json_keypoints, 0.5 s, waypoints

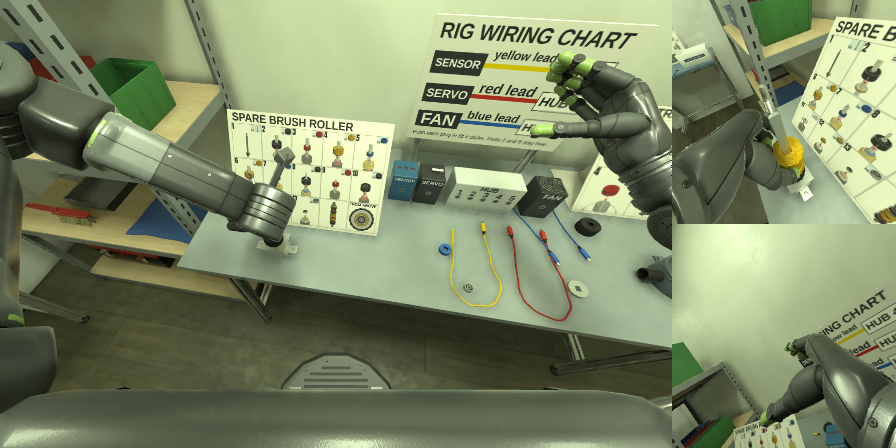R 411 -299 438, 46 89 0, 82 -42 39, 96, tips 15 -12 123, 21 106 124, 4 106 125, -13 107 122, -28 104 102. L 425 166 151, 40 -15 -90, -34 -94 0, 31, tips 15 -15 125, 15 -77 125, 6 -45 63, -10 -43 56, -22 -42 51. Base. Head 0 54. Camera 64 -1 621, 58 0 -81, 0 -100 0
{"right": {"points": [356.0, -405.5, 437.7, 363.5, -274.4, 414.8, 458.4, -323.3, 460.2], "thumb": [15.0, -12.0, 123.1], "index": [21.1, 105.6, 124.2], "middle": [4.0, 106.2, 125.3], "ring": [-12.5, 106.7, 121.6], "little": [-28.1, 104.4, 102.2]}, "left": {"points": [377.2, 183.9, 259.8, 416.4, 142.1, 151.4, 433.8, 189.7, 151.1], "thumb": [14.9, -15.0, 124.5], "index": [15.5, -76.9, 125.4], "middle": [6.3, -44.6, 63.0], "ring": [-10.1, -43.5, 55.7], "little": [-21.9, -41.9, 50.6]}, "base": [0.0, 0.0, 0.000], "head": [0.001, 0.949]}

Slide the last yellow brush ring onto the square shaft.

{"right": {"points": [356.4, -405.7, 437.6, 363.9, -274.6, 414.5, 458.8, -323.4, 460.1]}, "left": {"points": [362.2, 189.8, 263.7, 400.3, 145.2, 155.3, 419.8, 198.5, 155.0], "thumb": [15.0, -9.4, 124.6], "index": [15.3, -82.7, 125.5], "middle": [6.3, -44.7, 64.0], "ring": [-10.2, -43.7, 55.5], "little": [-21.2, -41.0, 51.2]}, "base": [0.1, 0.0, 0.000], "head": [-0.002, 0.947]}
